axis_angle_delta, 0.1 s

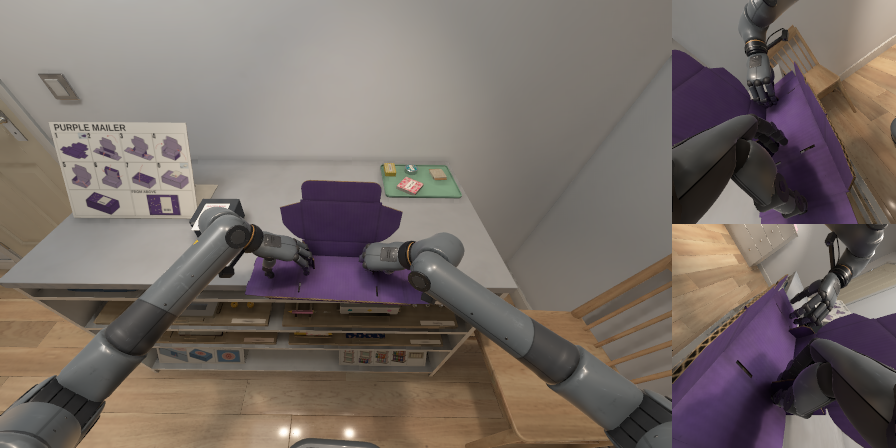R 542 -75 871, 45 5 -89, 9 99 10, 0, tips 17 37 124, 24 50 125, 6 52 123, -13 51 121. L 506 150 887, 9 -3 -100, -24 97 -5, 74, tips 17 -1 124, 28 -92 125, 6 -92 125, -17 -92 121. Base. Camera 125 5 1450, 71 4 -71, 5 -100 0

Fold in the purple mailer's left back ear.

right position: 0.1 -0.2 -2.0; rotation: -0.58 0.82 -0.01 1.4; thumb: 0.4 2.7 -1.2; index: -0.1 -1.6 -0.7; middle: 0.0 -0.3 -0.2; ring: 0.0 -0.3 -0.2
left position: 1.6 -1.6 -0.2; rotation: 0.47 -0.28 -0.84 6.6; gripper: 7.4; thumb: 0.0 0.0 0.0; index: 0.0 -0.1 0.0; middle: 0.0 0.0 0.0; ring: 0.0 -0.1 0.0
base: 0.0 0.0 0.0
